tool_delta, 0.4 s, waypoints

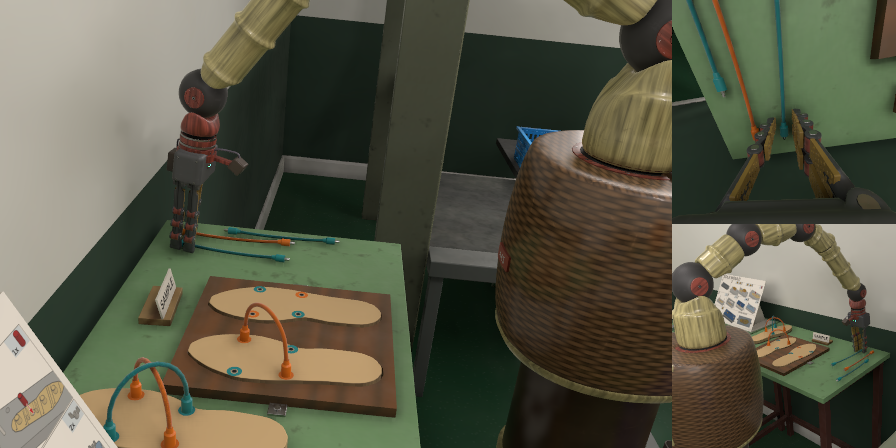R -229 566 1159, -10 99 1, -16 0 -99, 26. Camera 589, 4 41 91, 100 -9 0

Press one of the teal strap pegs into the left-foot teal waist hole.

R500500501501499500474
